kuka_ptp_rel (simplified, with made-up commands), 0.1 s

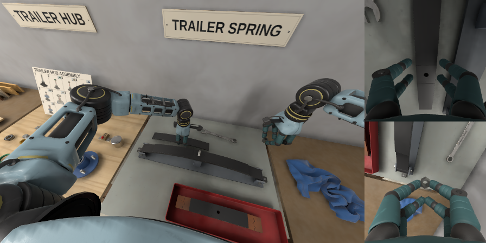R joints 111 58 -113 104 -81 82 -153, 472 -269 191, 0 0 -100, 96 28 0, 12, tips 19 -14 130, 19 14 130, -19 5 127, -19 -7 128. L joints 86 26 -109 87 87 -68 62, 488 97 38, 0 0 -100, -100 0 0, 52, tips 19 34 131, 19 -34 131, -19 -33 131, -19 33 131. Torso joints 713. Base. Camera 130 17 609, 63 15 -76, 23 -97 0

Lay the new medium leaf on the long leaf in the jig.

R: GRIP(0.0)
L: PTP_REL {A1 -0.04, A2 0.21, A3 -0.05, A4 0.16, A5 -0.09, A6 0.08, A7 -0.03}
L: GRIP(53.6)
